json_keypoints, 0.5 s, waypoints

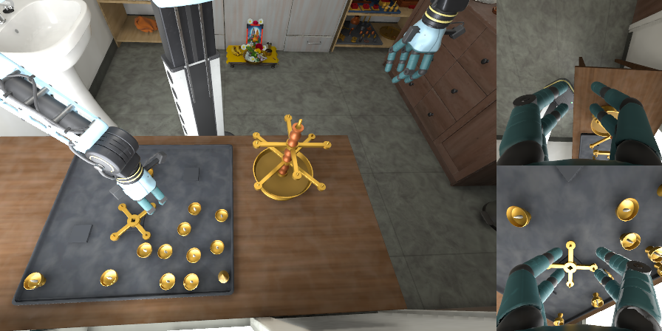R 393 -368 105, 0 -3 -100, 95 32 -1, 47, tips 18 -31 131, 19 32 131, -19 31 131, -19 -31 131. L 502 379 299, 0 0 -100, 88 -47 0, 32, tips 19 24 131, 19 -24 131, -19 -24 131, -19 24 131. Base. Camera 730 -297 686, -42 32 -85, 54 84 5
{"right": {"points": [392.5, -363.6, 224.5, 361.0, -378.1, 104.9, 424.3, -357.0, 104.3], "thumb": [18.3, -31.3, 130.9], "index": [18.6, 31.6, 131.0], "middle": [-18.6, 31.0, 130.9], "ring": [-18.6, -31.1, 131.0]}, "left": {"points": [501.6, 379.2, 419.2, 524.9, 366.6, 299.3, 479.0, 390.9, 299.1], "thumb": [18.8, 24.2, 131.3], "index": [18.6, -24.0, 130.7], "middle": [-18.6, -24.5, 130.8], "ring": [-18.6, 24.2, 131.0]}, "base": [0.0, 0.0, 0.000]}

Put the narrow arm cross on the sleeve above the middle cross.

{"right": {"points": [388.3, -436.4, 182.0, 356.0, -444.9, 62.1, 420.2, -428.2, 61.9], "thumb": [18.3, -30.8, 130.9], "index": [18.6, 31.4, 131.0], "middle": [-18.6, 31.5, 130.8], "ring": [-18.6, -31.6, 130.9]}, "left": {"points": [501.9, 379.1, 419.3, 525.2, 366.5, 299.4, 479.1, 390.9, 299.2], "index": [18.6, -24.9, 130.6], "middle": [-18.6, -24.4, 130.7], "ring": [-18.6, 24.7, 130.9]}}
